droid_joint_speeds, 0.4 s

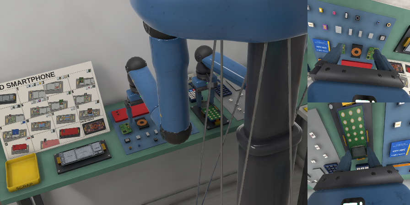R joints -29 0 104 0 -104 28, 393 -44 47, 0 0 -100, -1 100 0, 47. L joints 5 -8 119 0 -111 -5, 373 239 82, 0 0 -100, 0 100 0, 94. Torso joints 731. Base. Camera -842 538 1006, 79 -23 -57, -34 -94 -9

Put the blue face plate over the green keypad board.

[0.25, 0.05, 0.08, 0.00, -0.13, -0.25, 0.29, 0.00, 0.00, 0.00, 0.00, 0.00, 0.00, 0.00, 0.000, 0.000, 0.000, 0.000]
